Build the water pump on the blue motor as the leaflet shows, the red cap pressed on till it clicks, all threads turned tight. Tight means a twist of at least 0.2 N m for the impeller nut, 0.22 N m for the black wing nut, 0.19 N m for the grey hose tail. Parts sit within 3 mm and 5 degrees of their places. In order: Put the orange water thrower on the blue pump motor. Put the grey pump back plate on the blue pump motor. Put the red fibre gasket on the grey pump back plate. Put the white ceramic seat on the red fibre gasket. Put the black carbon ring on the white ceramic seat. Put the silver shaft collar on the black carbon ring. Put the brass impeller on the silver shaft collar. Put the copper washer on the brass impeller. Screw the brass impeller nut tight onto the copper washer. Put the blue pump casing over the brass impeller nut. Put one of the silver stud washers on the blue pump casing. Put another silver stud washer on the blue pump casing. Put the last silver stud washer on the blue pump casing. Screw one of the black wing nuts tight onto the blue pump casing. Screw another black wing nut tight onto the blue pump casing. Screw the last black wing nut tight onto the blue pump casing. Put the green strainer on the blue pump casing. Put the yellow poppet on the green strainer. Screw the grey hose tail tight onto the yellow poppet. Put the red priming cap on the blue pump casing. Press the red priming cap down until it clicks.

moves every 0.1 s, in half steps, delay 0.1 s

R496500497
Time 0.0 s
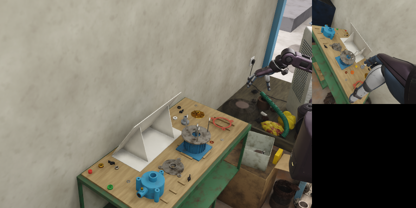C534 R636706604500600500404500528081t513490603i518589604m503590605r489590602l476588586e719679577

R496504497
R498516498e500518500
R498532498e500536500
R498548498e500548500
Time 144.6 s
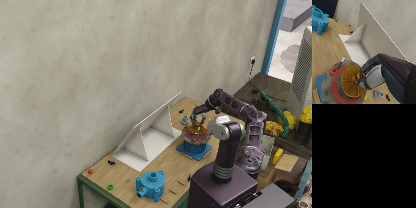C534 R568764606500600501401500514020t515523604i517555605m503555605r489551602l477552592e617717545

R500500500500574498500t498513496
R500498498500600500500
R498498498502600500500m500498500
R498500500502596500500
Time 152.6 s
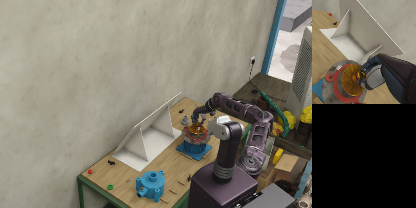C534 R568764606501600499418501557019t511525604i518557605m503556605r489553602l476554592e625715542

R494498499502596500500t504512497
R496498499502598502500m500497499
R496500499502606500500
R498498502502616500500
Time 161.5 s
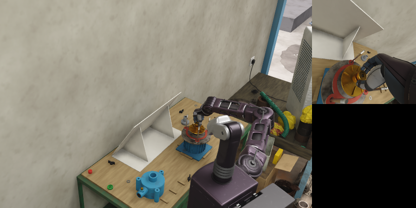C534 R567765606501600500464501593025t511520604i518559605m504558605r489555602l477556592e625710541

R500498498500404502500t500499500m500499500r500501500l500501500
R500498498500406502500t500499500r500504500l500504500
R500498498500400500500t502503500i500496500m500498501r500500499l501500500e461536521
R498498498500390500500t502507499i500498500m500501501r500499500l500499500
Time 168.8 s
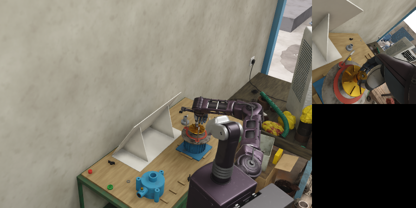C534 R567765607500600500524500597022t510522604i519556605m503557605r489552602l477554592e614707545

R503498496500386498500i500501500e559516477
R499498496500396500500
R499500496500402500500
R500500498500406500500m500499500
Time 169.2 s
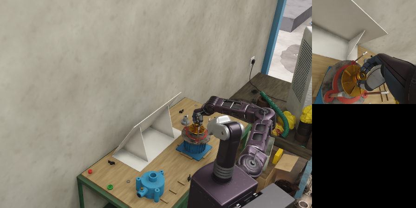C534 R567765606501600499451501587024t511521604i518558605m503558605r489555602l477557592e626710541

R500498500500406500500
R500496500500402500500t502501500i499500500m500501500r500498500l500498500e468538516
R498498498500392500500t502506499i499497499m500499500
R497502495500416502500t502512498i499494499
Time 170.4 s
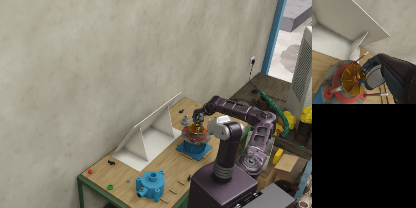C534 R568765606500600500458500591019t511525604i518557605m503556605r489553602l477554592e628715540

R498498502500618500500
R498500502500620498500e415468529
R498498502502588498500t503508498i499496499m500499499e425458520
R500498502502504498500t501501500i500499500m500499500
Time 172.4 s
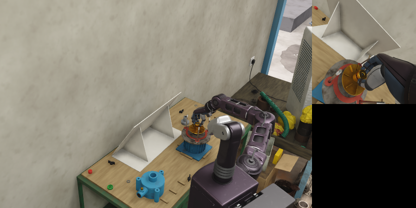C534 R568765606501600499428501569019t511525603i518557605m503556604r489554602l476556592e626715541

R496498499502602500500m500498500r500499500
R496498501502608500500t504512497l500499500
R498498502502616500500
R498500502502620498500e419474530
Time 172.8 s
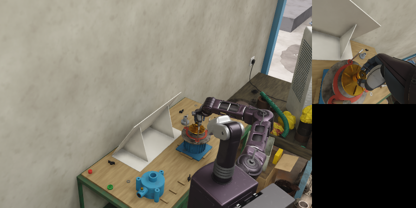C534 R568765606500600499492501600019t511524604i517556605m503555604r489553602l476555592e625713541

R498498502500600498500t503509498i500495499e414456525
R498496502500520498500t501503500i500499500m500499500
R500498502500438498500t500499500i500501500m500501500r500502500l500502500
R502500498500390500500t501498500i500503500m500502500r500503500l500503500e576512474
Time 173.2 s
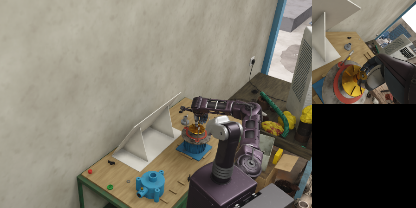C534 R567765607500600500532501595021t510523604i517557605m503556605r489553602l476554592e613707545

R503500496500380500500
R499498496500386500500i500501500
R499498496502398500500
R498498498502404500500r500504500l500505500
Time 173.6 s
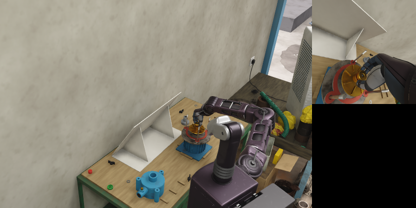C534 R567765606501600499456501590025t511521604i517559605m503558605r489556602l476557592e625710541

R500498498500406500500m500501500
R500496498500404500500t501503500i500496500m501497500r500498500l501498500
R498498498500394500500t502504499i500498499m501499500r500494500l501494500e449538525
R496498497502400502500t502509499i500495499m500498500
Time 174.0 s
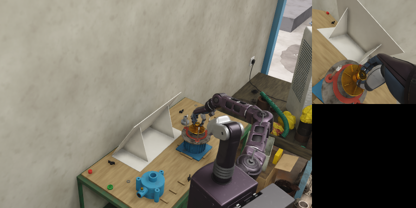C534 R568765606501600500411501545022t512522604i517557605m503556605r489557602l477559592e625714542

R497502495500468502500t501513497i500493498m500498499
R498500498500552500500
R501498496502596498500t500514496m500498499r500499500l500498499
R499498496502600500500i500493499m500498500
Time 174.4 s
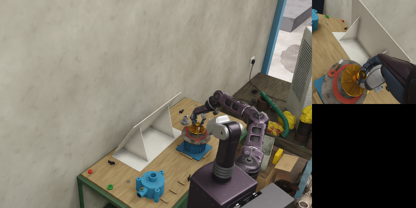C534 R568765606501600499408501540019t511524604i518556605m503555604r489553602l477555592e621718543

R494498497502598500500r500499500
R494498499502600502500t504511497i499491498m500496499
R496500499502602500500
R496500499500610500500
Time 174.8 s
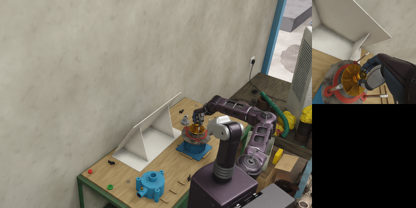C534 R568765606500600500454500589019t510524604i518556605m503555605r489552602l477553591e628715540

R496498501500616500500e443476524
R498500502500620500500e421466528
R498498502502614498500e407460527
R500498500500578498500t505514496i500493498m500498499
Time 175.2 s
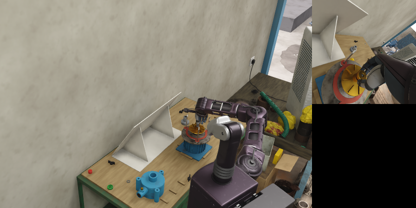C534 R568765606499600500530501595019t510524604i518556605m503554604r489552602l477553591e618711544

R500498500500532498500e466484508
R500498500
hold
hold
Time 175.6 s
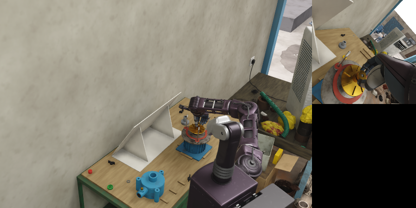C534 R568765606500600500552500586019t510524604i518555605m503554604r489552602l477553591e609707546

R498500500500500500500
hold
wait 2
R498498500498456498500t503508498i499496499m500499500
R498498500498408498500t501501500i500499500m500499500
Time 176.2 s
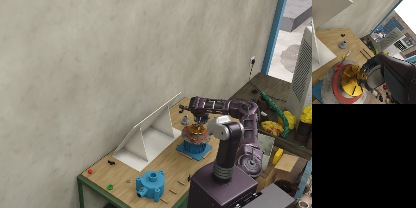C534 R567765606499600501551500586019t510524604i518556605m503554604r489552602l477553591e609707546

R500498500498380500500t500498500i500502500m500502500r500502500l500502500
R500500498500380502500t499498500i501503500m500503500r500503500l500503500e572516473
R499500496500390500500r500503500
R499498496500398500500i500501500
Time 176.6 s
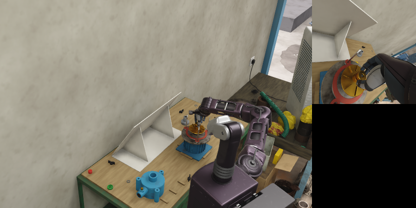C534 R568765607500600499484501599024t511520604i518558605m503556604r489553602l477555591e623709542

R498498498500402500500
R500498500500406502500t501499500r500505500l500504500
R500498500500404502500t502503501i500496500m501497501r500501500l500501500e477536514
R500498498500396500500t502504500i500498500m501500501r500499500
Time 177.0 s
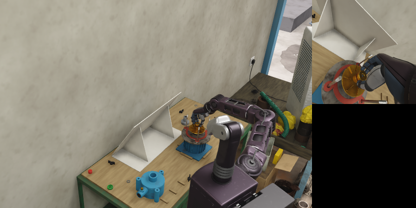C534 R567765606501600499425501566025t510520604i518559605m503557605r489556602l477557591e626713541

R499500496500396500500t502510498i499496499m501499500r500496500l500497500
R497500495502460500500t502514496i499494498m500498499
R497500495502546500500i500493498r500498500
R499496496502594500500t501514496i500494499m500497499r500498500l500498500
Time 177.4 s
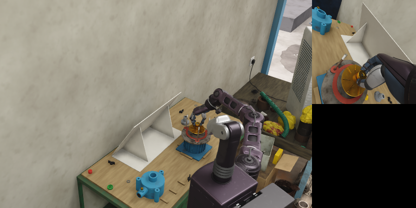C534 R568765607501600500401501516020t513523604i517556605m504556605r489554602l477556591e617718545

R497496495502600500500i500493498r500498500
R494498497502598500500i499492498l500498500
R494498499502600502500i499491498m500496499r500499500
R496498499502602502500i499492498
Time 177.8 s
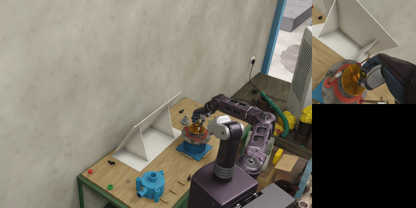C534 R568765606501600499431501573019t511525604i518557605m504555605r489552602l477554591e627715540

R496498499502608500500
R496498501500614498500e445484524
R498498502500622498500e421474530
R498498502502612498500t503511498i500494499m500498499e412460526
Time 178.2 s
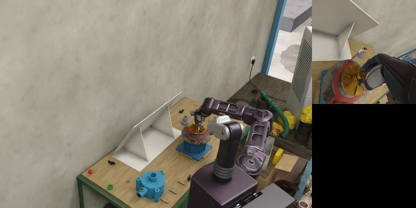C534 R568765606500600499498501600019t510524604i518556605m503555605r489551602l477553591e622713543

R500498502502540498500t501504499i500498500m500499500
R500496502500450498500t500499500i500501500m500501500r500501500l500501500e531486487
R502498498498394500500t502498500i500504500m500503500r500503500l500503500
R501500496500382500500r500503500
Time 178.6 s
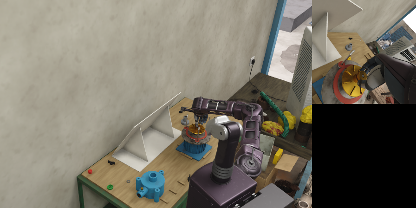C534 R567765607500600500526500596021t510522604i518556605m503555605r489552602l477553591e616708544

R501500496502388500500i500501500
R499498496500394500500
R500498498500400500500
R498498498500404500500t500499500m500501500r500506500l500505500
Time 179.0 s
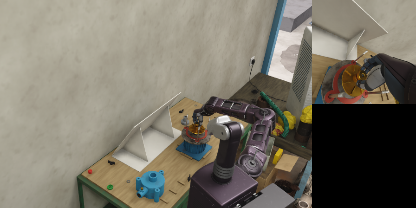C534 R567765606501600499452501588025t511521604i518559605m503558605r489554602l477556591e627711540

R500498498502408500500t502503500i500497500m500497500r500501500l500501500
R500498498500398500500t502504500i500499500m500499500r500497500l500498500e455536522
R498498498500392502500t502509498i500497499m500498499
R497500495500454502500t501513497i500494498m500498499
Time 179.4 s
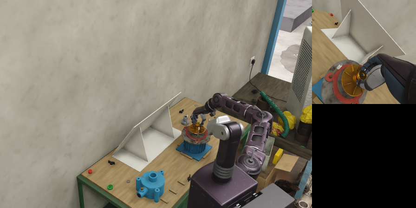C534 R568765607502600500408501539022t512522604i518558605m503557605r489556602l477557591e623716543

R496500497502538500500i499492498
R499498496502592498500t500513497i499494499
R499498496502600500500t501513496m500498500r500499500l500499500
R496498499502596500500i500492498m501497499l500498500
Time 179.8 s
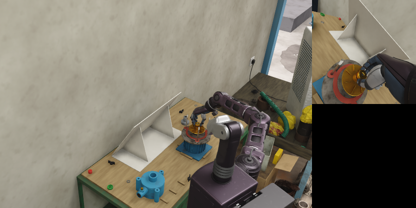C534 R568765606501600499411501545019t511525604i518557605m503556604r489553602l477555591e624717542

R494498499502598502500t503512497i500491498m501496499r500499500
R496498499502600502500
R496498501502608500500m500497499
R498500502500616500500e445478524
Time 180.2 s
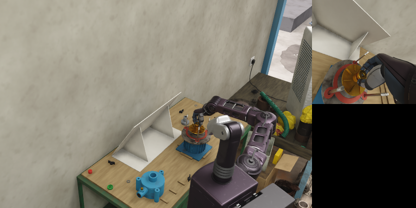C534 R568765606500600500458500591019t511524604i518556605m504555605r489552602l477553591e627715540

R498500502500622500500
R498498502500620498500t505514496i499493498e407460527
R500498502500586498500e423464520
R500496500502542498500
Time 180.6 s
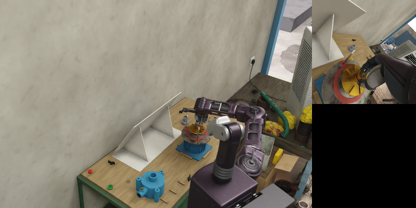C534 R567765606499600499535501594019t510524604i518556605m503555604r489552602l477553591e614710545

hold
R502498500
hold
R498500498500500500500
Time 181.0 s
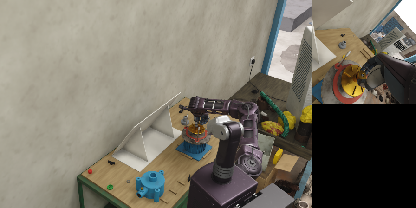C534 R567765606500600501552500586019t511523604i518556605m503555604r489552602l477553591e609707546

hold
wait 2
R498500498500500500500
hold
hold
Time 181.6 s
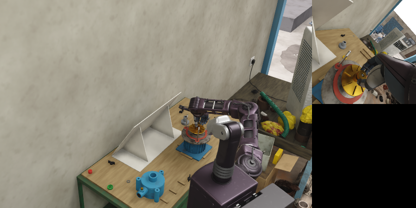C534 R567765606499600501552499586019t511524604i518556605m503555604r489552602l477553591e610707546

hold
R498498502498454498500t504511497i500494498e532496490
R500498502496408497500t502504499i500498500m500499500
R500498500498382500500t500499500i500501500m500501500r500501500l500501500
R498498498500382502500t499498500i500503500m500503500r500503500l500503500e572516473
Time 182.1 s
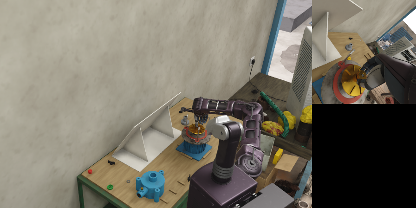C534 R567765606500600500525500597020t513523604i518556605m503555604r489552602l477553591e616707544

R498500498500390500500t498497500i500504500m500505500r500505500l500505500
R499498496500398500500
R498498498500406500500i500501500m500501500
R500498498502406502500t500498500r500505500l500505500
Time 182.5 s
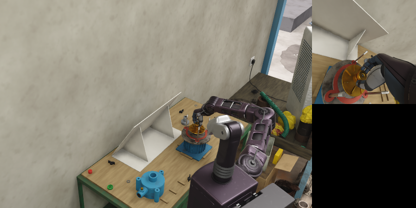C534 R567765606501600499451501587027t512520604i518561605m503559605r489556602l477558591e626710540

R500498498502408502500t501505500i500497500m500498501r500497500l500496500
R500498498500398500500t501506500i500495500m500496501r500494500e455540524
R498498498500390500500m500496500
R497500495500418502500t501500500i500499500m500495500r500494500l500495500
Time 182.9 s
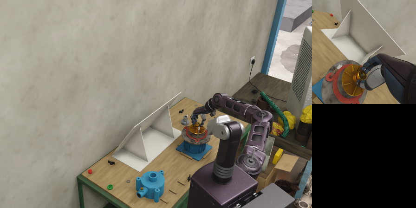C534 R568765606501600500408501539023t512522605i518558605m503558605r489555603l476556591e623716543

R495498495502460502500t501503499i500498499m500499499r500498500l500498500
Rt501515495i500493498m500498499
Rt502527490i500488496m500496498
Rt503529488i499486496m500494498
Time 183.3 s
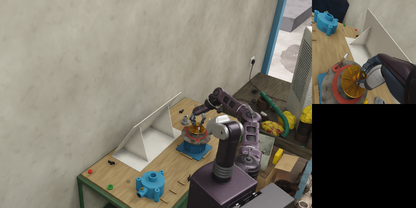C534 R568765606500600500400500503020t513523604i518556605m503555605r489551603l476552591e614719546

Rt503527489m501493498
hold
R497498495500504500500i500485495
R497498495500514500500
R495498493500522500500
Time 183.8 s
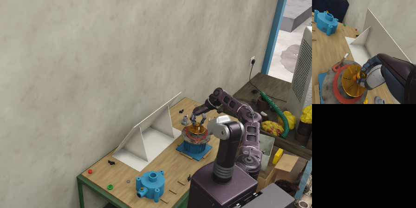C534 R568765606500600500400500504018t512525604i517556605m503555605r489551603l477553591e614719546

R496496491500528500500
R495498493500532500500
R495498495500544498500
R495498495500552498500
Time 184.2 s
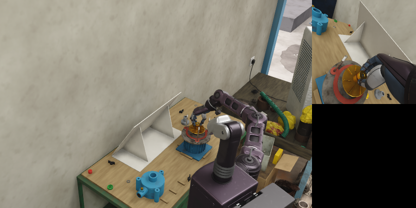C534 R568765606500600500402500522018t509525604i518555605m504555605r489551603l477553591e620718544

R495498495502558500500e534480484
R494498497502558500500t508527489i499487496m500492497
R494496497502558500500
R494496499500558500500
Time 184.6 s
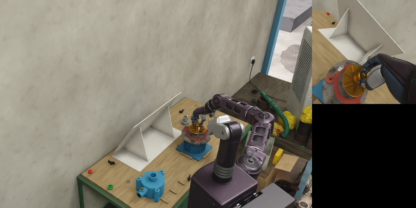C534 R568765606500600500417500556018t509525604i518555605m503556605r489551603l476553591e626715541

R494498499500558502500t509527489
R494498499502558502500
R494498499502558500500
R494498501500558500500
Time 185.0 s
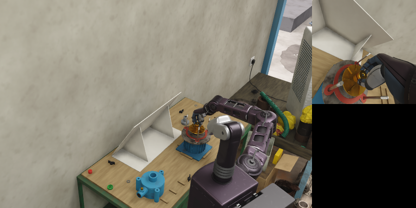C534 R568765606500600500445500584018t511525604i519556605m503555605r489551603l476553591e628713540

R494498501500558500500
R494498501502558500500
R494498501502558500500
R493498503500558500500
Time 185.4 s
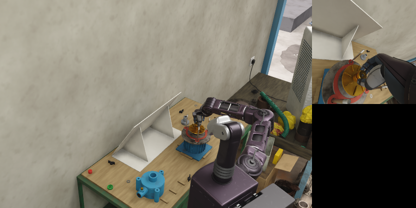C534 R567765606500600500482500598018t511525604i519556605m503555605r489551603l476553591e624712542

R495498503500558500500e458488517
R495496503502550498500
R495496503502530498500t509527489i498486495
hold
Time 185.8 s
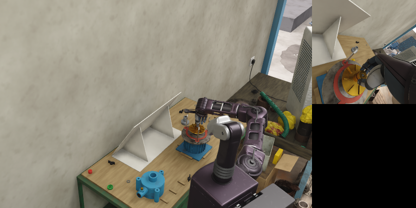C534 R567765606500600500519500598018t510525604i519555605m503555605r489551603l477553591e618710544

hold
R498498502502490502500
R496498501500480502500t508521493i499490497m500495498
R496496501500484500500t503507498i500496499m500498499
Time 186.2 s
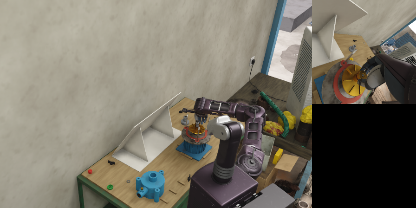C534 R567765606500600500522500598018t510525604i518555605m503555605r489551603l477553591e617710544

Rt499499500i500501500m500501500r500501500l500501500
R496498501502498500500t499497500i500503500m500504500r500504500l500504500
Rt499496500i500505500m500506500r500506500l500506500
Rt502495500i500505500m501506500r500509500l500508500
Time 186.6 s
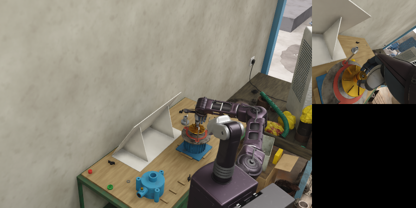C534 R567765607500600500515500599023t510521605i518557605m503557605r489552603l476554591e618711544

Ri500501500m501503500l500506500
Rt502499500
R501498496500498500500i500499500m500499500
R501498496500486500500
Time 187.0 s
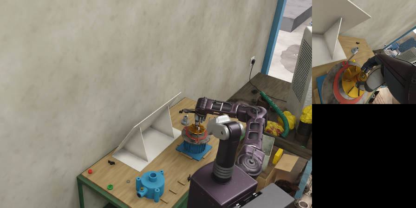C534 R567765607500600500514500599031t512517604i518560605m504562605r489561603l476562591e618711544

R501498496500474500500
R501498496500464500500i500501500
R503498496500458500500
R501498496500438500500
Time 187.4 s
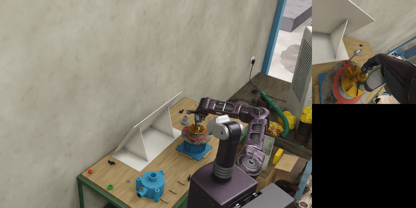C534 R567765607500600500499500600030t512518604i518560605m503561605r489561603l476562591e622711543

R499500496500416500500
R499498496500404500500e525504486
R500496498500404502500
R500496498500406502500
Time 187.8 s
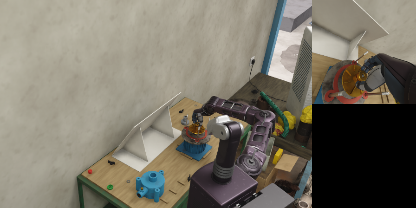C534 R567766606501600499449501586031t512518604i518561605m503561605r489561603l476562591e627713540

R498500498502402500500
R499500496502398500500
R499498496500398500500
R497498495500424502500
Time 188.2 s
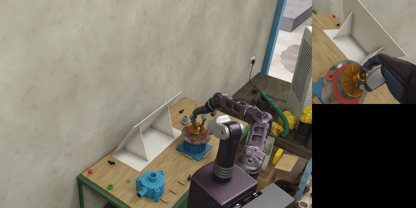C534 R568765606501600500407501537031t512518604i518561605m503561605r489561603l476562591e623717543

R495498495502462502500
hold
Rt501503500i500499500m500498500r500497500l500497500
Rt501505500i500496500m500495500r500494500l500494500
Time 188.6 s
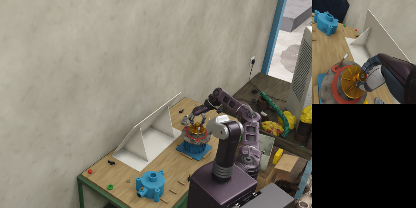C534 R567765606499600500400499503031t512518604i518561605m503561605r489561603l476562591e614719546

Rt500505500m500495500r500494500
Rt500504500i500496500m500495500r500494500l501495500
Rt500499500i500496500m500495500r500494500l501495500
Rm500500499r500494500l500495500
